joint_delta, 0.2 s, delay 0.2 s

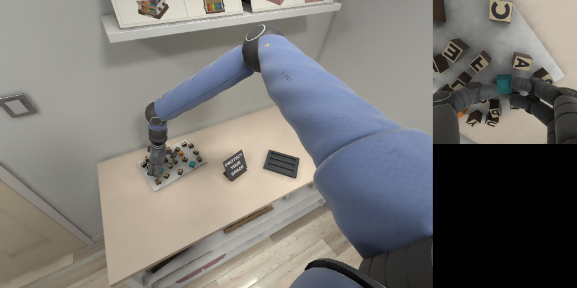R joints 95 13 -126 89 -44 3 15, 808 47 31, 8 18 -98, -88 48 2, 18, tips 0 -22 158, 15 19 160, -15 18 160. Torso joints 796. Camera 136 -30 815, 67 -23 -70, -32 -95 0

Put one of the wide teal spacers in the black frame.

R504502503504496502502483t500504499i500496499m500497499
